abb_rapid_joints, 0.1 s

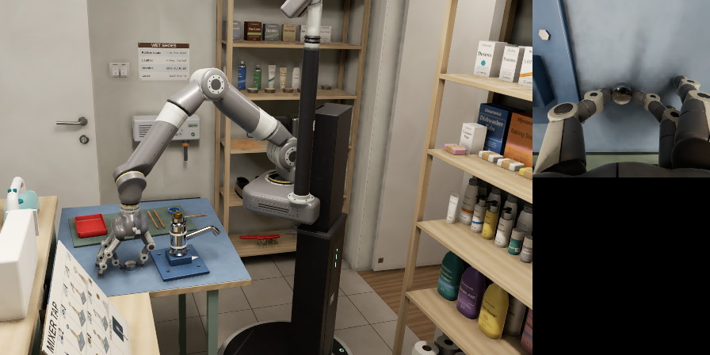R joints -47 44 14 96 -27 47 8, 384 494 24, 2 2 -100, 67 74 3, 37, tips 0 -30 175, 30 94 176, 0 30 178, -30 94 176. Torso joints 773. Base. Camera -563 1661 834, 37 -87 -33, -91 -40 5
MoveAbsJ [-46.5,44.4,13.8,95.6,-27.3,46.7,7.6], vmax, fine, tool0;
g_MoveTo 36.6;
Set_thumb [0.0,-30.2,175.1];
Set_index [30.3,94.3,176.2];
Set_middle [0.0,29.7,177.6];
Set_ring [-30.3,94.3,176.2];
Set_torso [772.7];
Set_base [0.0,0.0,0.0];

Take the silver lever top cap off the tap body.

MoveAbsJ [-46.5,44.4,13.8,95.6,-27.3,46.6,7.7], vmax, fine, tool0;
g_MoveTo 40.9;
Set_thumb [0.0,-33.6,175.1];
Set_index [30.3,94.2,176.3];
Set_middle [0.0,31.0,177.6];
Set_ring [-30.3,94.2,176.2];
Set_base [-0.1,0.0,0.0];
